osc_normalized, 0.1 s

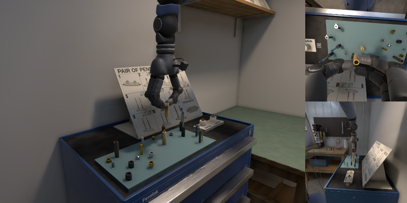R 680 -123 140, 1 0 -100, 16 99 0, 3, tips 0 -15 159, 15 14 161, -15 7 158. Base. Camera 304 400 312, 62 -75 -23, -77 -63 -2

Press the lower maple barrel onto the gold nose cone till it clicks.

[-0.017, -0.142, 0.036, 0.000, 0.000, 0.000, 1.00, 0.000, 0.000, 0.000, 0.000, 0.000, 0.000, 0.000, 0.000, 0.000, 0.000, 0.000, 0.000]
